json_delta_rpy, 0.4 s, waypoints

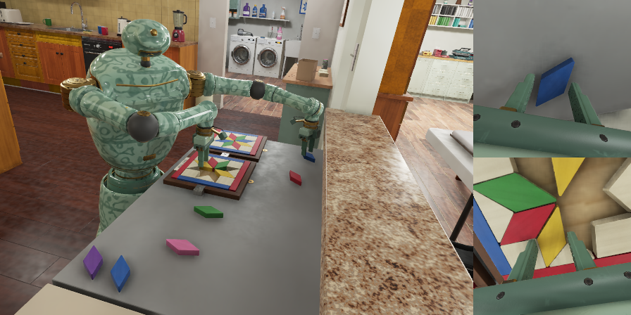R 384 123 38, 0 0 -100, 53 -85 0, 46. L 565 598 35, 5 4 -100, -7 100 3, 52. Base. Camera 1255 -566 592, -64 64 -43, 68 73 8

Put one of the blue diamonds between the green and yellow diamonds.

{"right": {"position": {"x": 28.8, "y": -13.1, "z": 30.0}, "rotation": {"roll": 0.2, "pitch": -0.9, "yaw": 0.0}}, "left": {"position": {"x": 8.4, "y": 3.1, "z": -10.0}, "rotation": {"roll": -0.4, "pitch": 0.0, "yaw": -0.7}}, "base": {"forward": 0.0, "left": 0.2, "turn_left": 0.0}}
